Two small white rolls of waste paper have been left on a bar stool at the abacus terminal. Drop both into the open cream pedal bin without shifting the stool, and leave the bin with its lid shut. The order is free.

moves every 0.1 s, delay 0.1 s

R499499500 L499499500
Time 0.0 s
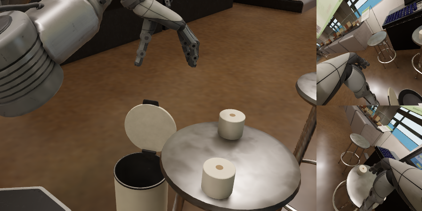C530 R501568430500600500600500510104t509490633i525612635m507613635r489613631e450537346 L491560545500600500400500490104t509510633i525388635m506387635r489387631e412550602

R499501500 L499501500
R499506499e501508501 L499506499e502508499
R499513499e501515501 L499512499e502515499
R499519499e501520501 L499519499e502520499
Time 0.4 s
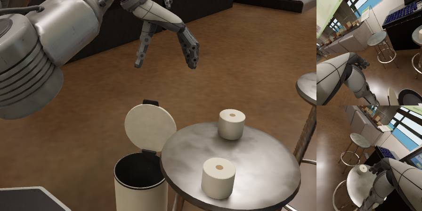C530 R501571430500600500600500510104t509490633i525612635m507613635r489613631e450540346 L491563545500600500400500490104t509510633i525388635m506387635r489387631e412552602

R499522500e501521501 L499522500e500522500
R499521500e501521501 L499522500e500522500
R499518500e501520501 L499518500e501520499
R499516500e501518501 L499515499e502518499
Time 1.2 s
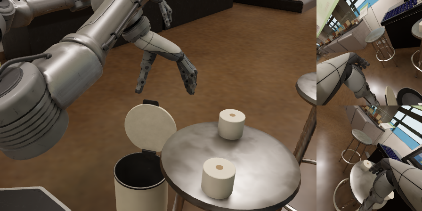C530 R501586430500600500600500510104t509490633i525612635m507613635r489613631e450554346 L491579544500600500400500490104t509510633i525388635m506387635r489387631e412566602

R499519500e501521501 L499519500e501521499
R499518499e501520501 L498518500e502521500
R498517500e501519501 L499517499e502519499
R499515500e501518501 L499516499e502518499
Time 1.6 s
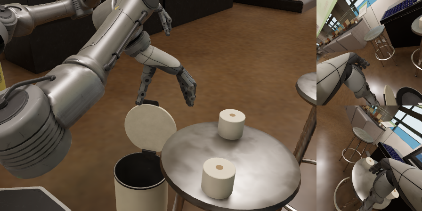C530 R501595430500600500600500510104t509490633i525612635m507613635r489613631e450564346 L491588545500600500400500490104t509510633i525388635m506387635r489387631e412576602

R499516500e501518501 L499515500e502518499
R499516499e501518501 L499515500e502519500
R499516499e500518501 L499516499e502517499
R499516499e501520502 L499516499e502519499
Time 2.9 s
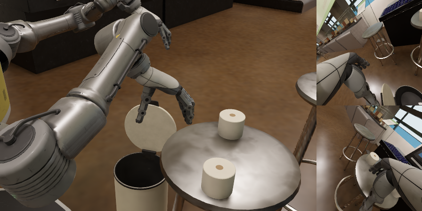C530 R501607430500600500600500510104t509490633i525612635m507613635r489613631e450576345 L491599545500600500400500490104t509510633i525388635m506387635r489387631e412589602

R520494466t501506500i500496500m500495500r500495500
R525490459t501505500m500495500r500495500
R528486456i500503498
R529483456501501499500i500504498
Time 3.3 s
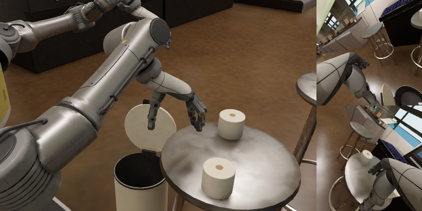C530 R510604415499600500600501510091t510497634i524603637m506606635r489606631e444576338 L491599545500600500400500490104t509510633i525388635m506387635r489387631e412589602

R528481457t500503500i500507498
R528483456t500511501i500503499m500497500
R525489460t500499500i501506498m500499500
R522496464i501503498
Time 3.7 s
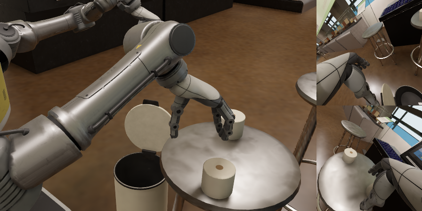C530 R522597397500600501600500509084t511504634i524604637m506604635r489605631e440574335 L491599545500600500400500490104t509510633i525388635m506387635r489387631e412589602

R516502471m500501500
R511504478i500504498m500501500
R505503489i500504498
Ri500504498
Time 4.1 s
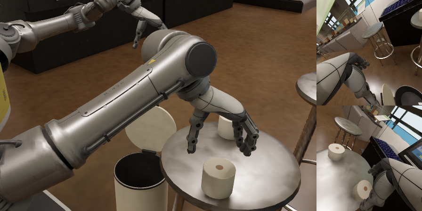C530 R529598386500600501600500509090t510498634i525603637m506604635r489605631e439575333 L491599544500600500400500490104t509510633i525388635m506387635r489387631e412589602

R499500500t500506501i500506499m500499500
R499499500t500514501i500502500m500496500
R499500500t501522501i500495501m500494500
R499507500t499494499i500504499m500502500
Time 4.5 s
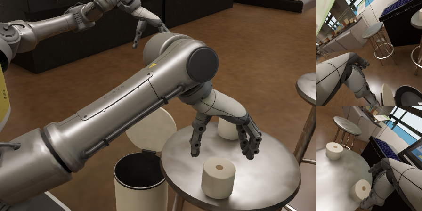C530 R529598386500600501600500509081t511507635i524606637m506602635r489605631e439575333 L491599544500600500400500490104t509510633i525388635m506387635r489387631e412589602

R499516499i501504498
R499523499i501506498
R499526499t500497499i500500499m500499500r500498500
R499526500t501504500i500498498m500495500r500495500
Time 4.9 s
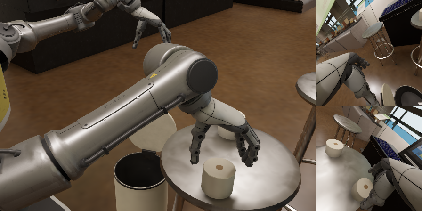C530 R529606386500600501600500509090t510498634i525604637m506605635r489605631e437579332 L491599544500600500400500490104t509510633i525388635m506387635r489387631e412589602

R499523500t501507500i500497498m500492500r500492500
R499518501t501509500i500504498m500490500r500490500
R498514500t502510500i500511499m500489500r500489500
R499508500t502511500i500510499m500489500r500489500
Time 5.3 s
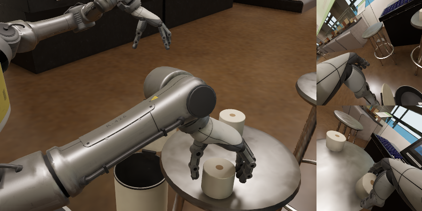C530 R529615386500600501600500509077t511507634i525605636m506595635r489595631e437582331 L491599544500600500400500490104t509510633i525388635m506387635r489387631e412589602

Rt502511500m500502500r500490500
Rt500505500i500494501m500499499r500506500
Rt500515499i500490502m500494499
Rt501523497i500486502m500488498
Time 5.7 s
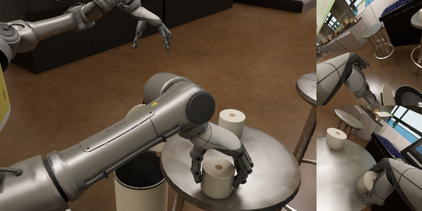C530 R529616386500600501600500509069t512513634i524604637m506593635r489591632e436583330 L491599545500600500400500490104t509510633i525388635m506387635r489387631e412589602

R499497500t501525496i500490501m500487499
R499487500t501527495i499494499m500487498r500496500
R499476500t501528495i499497499
R499468500t501527495m500486498r500496500
